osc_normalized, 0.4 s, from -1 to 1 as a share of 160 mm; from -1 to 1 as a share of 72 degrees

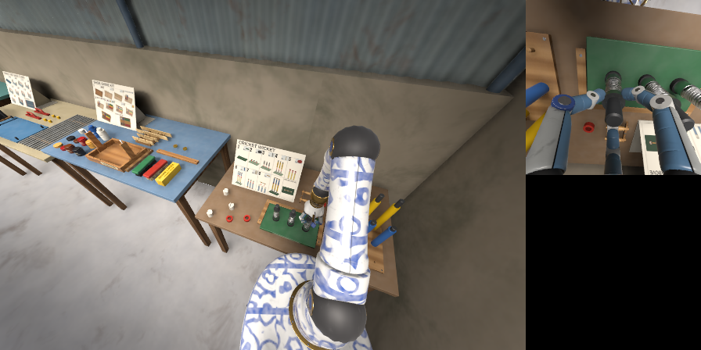R 436 -68 121, -1 1 -100, 69 72 0, 27, tips 0 -22 146, 20 10 146, -19 10 146. Base. Camera 19 152 918, 66 2 -75, 2 -100 0

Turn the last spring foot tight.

[-0.002, -0.002, -0.001, -0.004, 0.003, -0.653, 0.82, 0.000, 0.000, 0.000, 0.000, 0.000, 0.000, 0.000, 0.000, 0.000, 0.000, 0.000, 0.000]
